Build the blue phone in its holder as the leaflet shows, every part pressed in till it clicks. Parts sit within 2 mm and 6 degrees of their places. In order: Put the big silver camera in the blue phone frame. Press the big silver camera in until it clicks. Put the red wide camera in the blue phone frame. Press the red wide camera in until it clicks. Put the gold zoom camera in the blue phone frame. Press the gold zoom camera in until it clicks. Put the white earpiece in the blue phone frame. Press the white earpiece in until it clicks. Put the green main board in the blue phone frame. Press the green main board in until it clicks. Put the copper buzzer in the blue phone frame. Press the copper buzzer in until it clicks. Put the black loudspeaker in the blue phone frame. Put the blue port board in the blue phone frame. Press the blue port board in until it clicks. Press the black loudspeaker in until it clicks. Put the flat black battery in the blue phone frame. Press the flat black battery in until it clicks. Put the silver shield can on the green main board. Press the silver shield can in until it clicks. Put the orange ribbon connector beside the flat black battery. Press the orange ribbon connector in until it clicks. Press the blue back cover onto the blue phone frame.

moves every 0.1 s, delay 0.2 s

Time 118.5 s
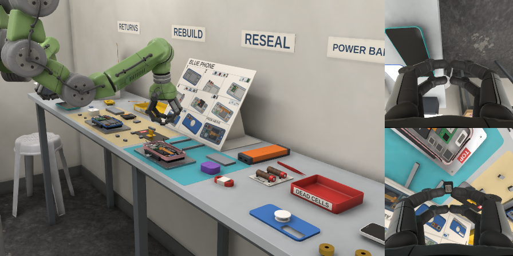C516 R470596612504599513404500526011t518486631i518513631m482507628r482493628e406557562 L329602734487597520417500445004t518510630i518490631m482490631r482510631e331554646

Rt500505497m500499499r500501499
Ri499492496r500501500
Ri499493496m500500501r500499500
R498499500
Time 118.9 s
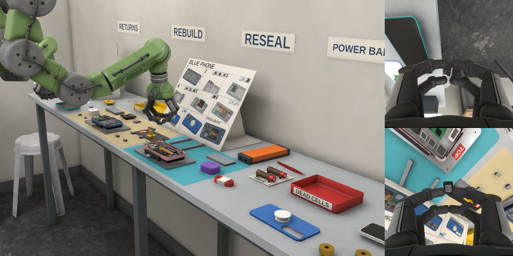C516 R469596612504599514404500527011t518486631i518513631m482507628r482493628e406557563 L328601735486597520417500445004t518510630i518490631m482490631r482510631e330554647

Rt500504497
Rt500504498
hold
hold
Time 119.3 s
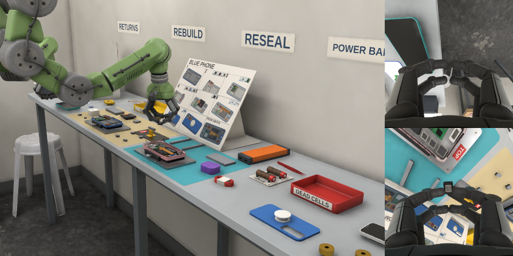C516 R469596613504599513404500526011t518486631i518513631m482507629r482492628e406557563 L328602735487597520417500445004t518510630i518490631m482490631r482510631e330554647

L507499502500508500500t500504500i500496500m500496500r500505500
L514499506499516499500t500510500i500490500m500490500r500510500
L520500509499524499500t500511500i500489500m500489500r500511500
L524500511498530499500r500508500
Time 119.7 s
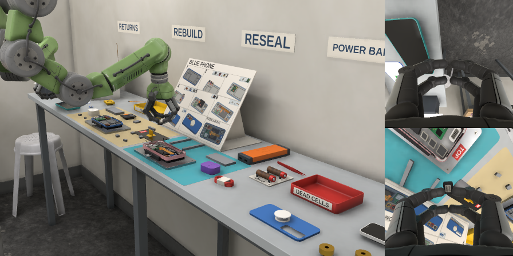C516 R469596613504599514404500527011t518486632i518513631m482507629r482492628e406557563 L330602736488597521413500451009t518512630i518488631m482488631r482512631e331554648

L528499511498532500500
L529499511498533500500
L529499510498533499500
L529499509498533499500
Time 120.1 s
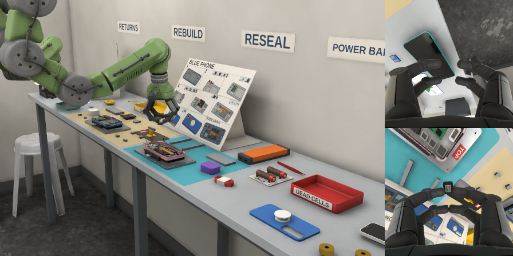C516 R469596613504599513404500527011t518486632i518513631m482507629r482492628e406557563 L341602741498598521400499493027t518522630i518479631m482479631r482521631e332554654

L528499509499533500500
L528499509499533501500
L528499508498533501500
Rt501505497i499494497m500500499r500501500 L528499507498533501500
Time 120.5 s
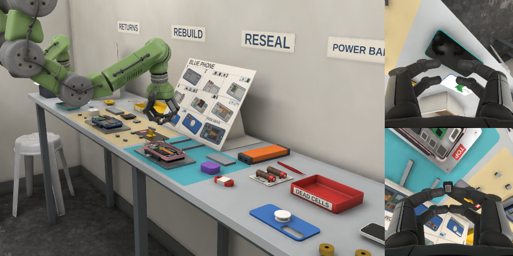C516 R469596613504599513404500527011t518486632i518513631m482507629r482492628e406557563 L354602745507598516409500541028t518522630i518478631m482478631r482522631e335552661

L526500506499532501500
L525501506499529501500
L523506506499521500500
Rt499506497i499493497m500499500 L521512507500512500500
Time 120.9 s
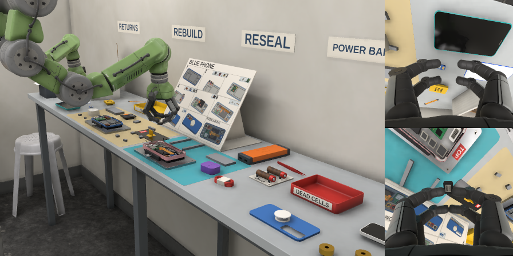C516 R469596613504599513404500527011t519486631i518513631m482507628r482492628e406557563 L366603748511599509439500579028t518522630i518478631m482478631r482522631e340550670

Ri499493497r500501500 L518515507
Ri499493496 L514513505501501500500
Rt500505497i499493496 L507507502
Rt500504497i499493497r500499500
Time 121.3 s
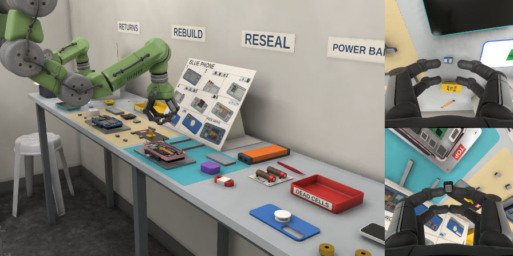C516 R469596613504599513404500527011t518487631i518514632m482507629r482493628e405557563 L376609752512599506452500588028t518522630i518478631m482478631r482522631e344549675

Ri499494497m500501500 L500499499
Ri499495497
Rt500503498i499495497
Rt501504498i499493496m500499500r500501500
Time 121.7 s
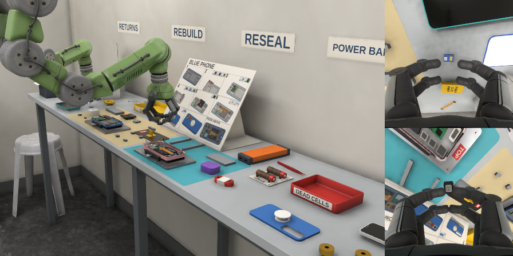C516 R469596613504599513404500527011t518487631i518514632m482507629r482492628e405557563 L376609752512599507452500588028t518522630i518478631m482478631r482522631e344549675

Rt501505497i499492495m500498499r500502499
Rt500505497i499491495m500497499
Ri499491495m500498499 L500500499
Rm500499499 L503506500500502499500
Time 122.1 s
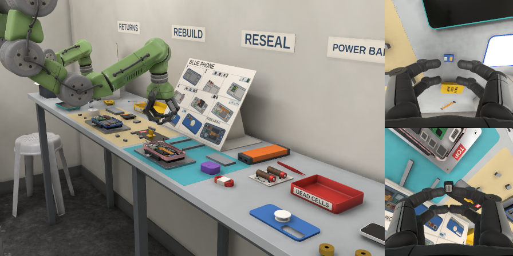C516 R469596613504599513404500527011t519487631i518514632m482507628r482493628e406557563 L376609752512599507452500588028t518522630i518478631m482478631r482522631e344549675

Ri499492496r500501500 L506513501500504499500
Rt500504498i499492496 L505515501500503500500
Ri499493496 L502511500
Ri499493496m500500501r500501500 L499506499
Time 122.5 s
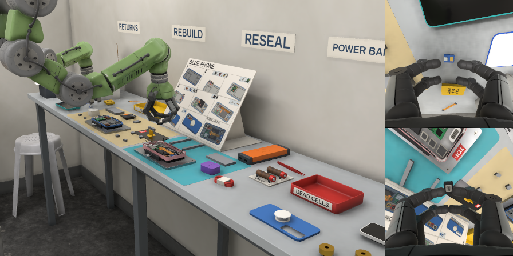C516 R469596613504599513404500527011t518487631i518514632m482507628r482493628e405557563 L378614753513599506455500589028t518522630i518478631m482478631r482522631e345550676

Ri499493496r500499500
Ri499494497
Ri499494497m500501500 Lt500496500i500503500m500503500r500497500
Rt500503498i499494497 Lt500494500i500505500m500505500r500495500
